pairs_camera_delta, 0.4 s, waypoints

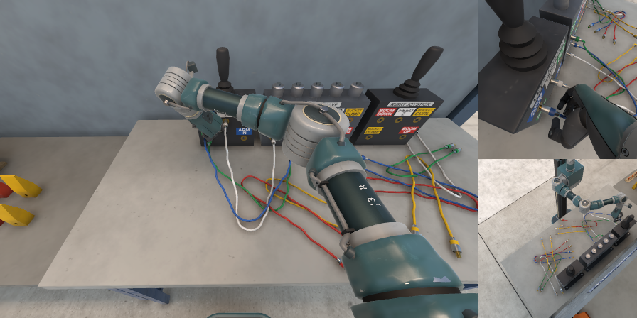R -116 -98 643, -34 28 90, 93 25 28, 8, tips 17 31 106, 18 64 108, 7 44 74, -10 40 66, -21 39 59. Base. Head 0 47. Camera 520, 0 -68 -73

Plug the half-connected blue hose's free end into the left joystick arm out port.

position x=+0 y=+0 z=+0 grip=-7 thumb thumb_x=+0 thumb_y=+3 thumb_z=+0 index index_x=+1 index_y=-8 index_z=+0 middle middle_x=+0 middle_y=+0 middle_z=+1 ring ring_x=+0 ring_y=+0 ring_z=+0 little little_x=+0 little_y=+0 little_z=+1 | base forward=+0 left=+0 turn_left=+0.0
